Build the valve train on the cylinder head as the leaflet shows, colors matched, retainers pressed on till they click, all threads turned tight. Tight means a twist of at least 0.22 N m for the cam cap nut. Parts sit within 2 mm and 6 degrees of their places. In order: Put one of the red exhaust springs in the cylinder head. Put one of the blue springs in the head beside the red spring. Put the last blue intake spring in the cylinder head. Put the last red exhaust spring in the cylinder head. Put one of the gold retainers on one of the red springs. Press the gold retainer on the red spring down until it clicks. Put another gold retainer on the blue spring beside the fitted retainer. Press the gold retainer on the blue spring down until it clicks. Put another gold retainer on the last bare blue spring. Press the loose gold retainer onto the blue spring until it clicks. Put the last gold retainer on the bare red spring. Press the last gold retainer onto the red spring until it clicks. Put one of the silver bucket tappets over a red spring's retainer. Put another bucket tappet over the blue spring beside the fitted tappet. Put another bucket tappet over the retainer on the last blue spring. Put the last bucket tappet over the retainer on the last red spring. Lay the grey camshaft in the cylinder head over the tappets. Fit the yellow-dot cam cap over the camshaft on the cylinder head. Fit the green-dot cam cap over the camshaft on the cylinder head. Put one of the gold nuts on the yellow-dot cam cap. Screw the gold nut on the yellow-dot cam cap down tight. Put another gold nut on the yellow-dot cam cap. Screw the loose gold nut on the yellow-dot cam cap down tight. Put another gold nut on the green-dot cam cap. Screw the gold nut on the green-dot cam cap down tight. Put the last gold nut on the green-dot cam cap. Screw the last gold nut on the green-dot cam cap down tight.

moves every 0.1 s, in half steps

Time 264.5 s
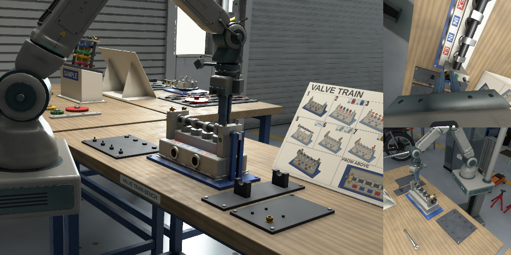C513 R523570564500600501557500582012e455466529

R500500500500610500500
R499500498501610502500
R499500498501610502500
R499500498499610503500
R499500498499610503500
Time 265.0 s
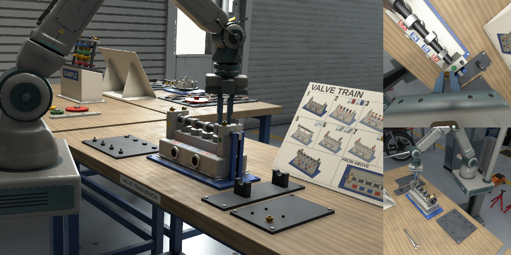C513 R523570564501600500600499492012e452465535

R499500498499610503500e489502531
R499500498499610503500
R497500499499610503500
R497500499501612502500
R497500499501612502500
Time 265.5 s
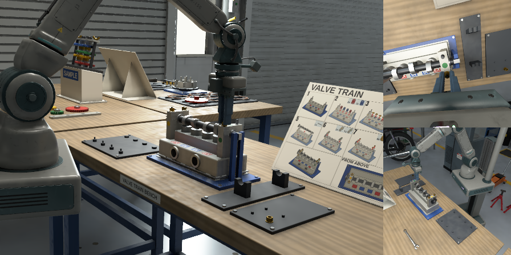C513 R523570564501600500542499409012e449466542

R497500499501610502500
R496500500501608502500
R496500500502610503500
R497500502502610503500
R497500502501610502500e491510534
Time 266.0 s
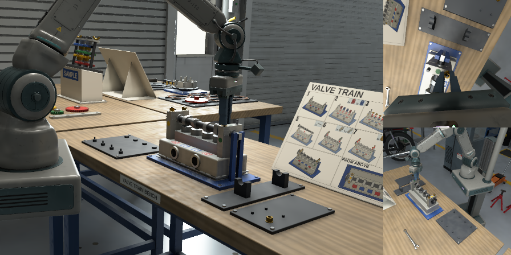C513 R523570563500600500443500418012e447467549

R497502502501608502500
R497502502501598502500
R498502504501586502500
R498502504501574502500
R498502504501562502500
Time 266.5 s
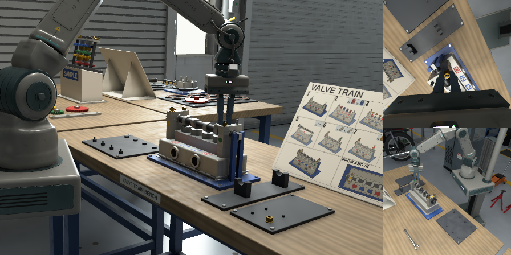C513 R523570563500600499400500490013e445470556

R499502503501546502500
R498502501501532502500
R498502501500518500500
hold
R499502498
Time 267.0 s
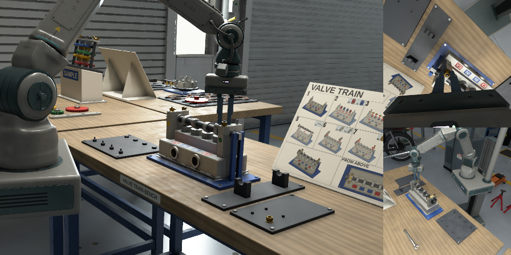C513 R523570564500600500401500515014e444470558

hold
R499502498501502502510
hold
hold
hold
R500496500
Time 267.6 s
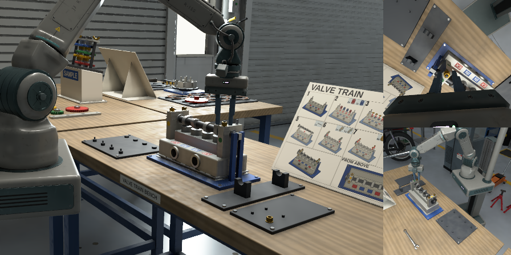C513 R523570564500600500401500516024e444471558

R500480500
R499464498500498500500
R502458489500492500500
R506460477500482500500
R515472457499466498500
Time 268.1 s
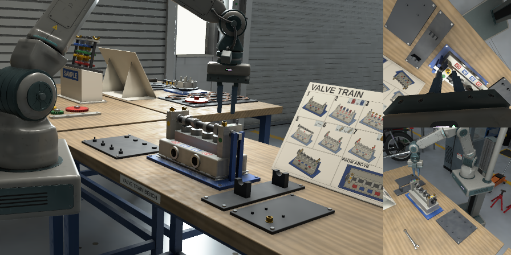C513 R524561560500600500400500506024e443468555

R519484438499450498506
R525500420500438500500
R527516409500428500500
R529530408499424498500
R529536405499422498500
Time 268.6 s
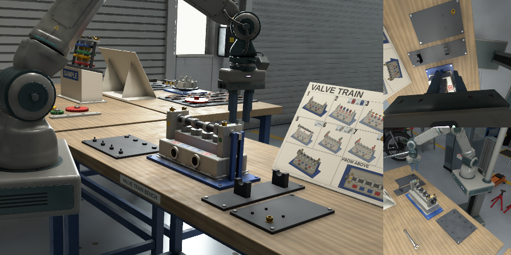C513 R531564537500600500416500445030e450467543

R529540405500424500500
R529544408500426500500
R528548411499426498500
R528552411499426498500
R526554412499430498500
